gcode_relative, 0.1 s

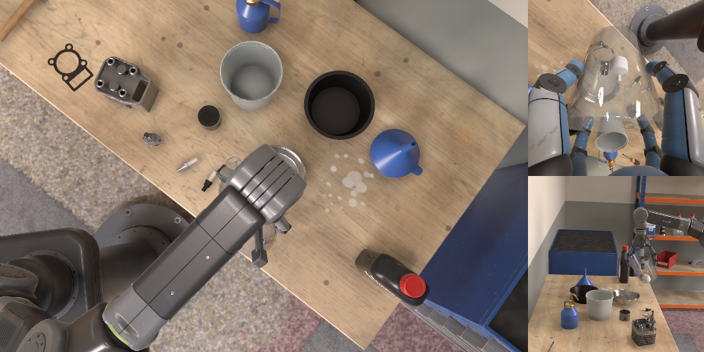R 141 -502 1071, -2 10 -99, 77 64 5, 118, tips 0 -71 149, 67 -1 150, 2 63 149, -66 -2 149. Camera 106 -518 1807, 10 -1 -99, -13 -99 0

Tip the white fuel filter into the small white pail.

G91 G1 X13.2 Y0.9 Z1.7 A-0.3 B-0.8 C8.1 S102.9
M100 (thumb) 0.0 0.9 0.0
